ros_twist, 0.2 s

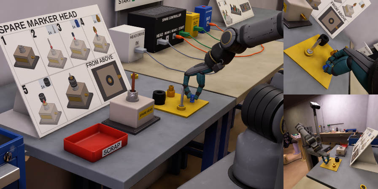R 417 -247 30, 0 0 -100, 99 12 0, 8, tips 13 29 105, 20 49 105, 5 49 106. Base. Camera -309 904 536, 59 -73 -36, -77 -64 5

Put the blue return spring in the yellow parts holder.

twist: {linear: {x: 0.000, y: 0.000, z: 0.000}, angular: {x: 0.00, y: 0.00, z: 0.00}}
gripper: {position: 0.000}
thumb: {thumb_x: -0.002, thumb_y: -0.012, thumb_z: 0.003}
index: {index_x: 0.000, index_y: 0.005, index_z: -0.002}
middle: {middle_x: 0.000, middle_y: 0.000, middle_z: 0.000}
cmd_vel: {linear: {x: 0.000, y: 0.000}, angular: {z: 0.00}}
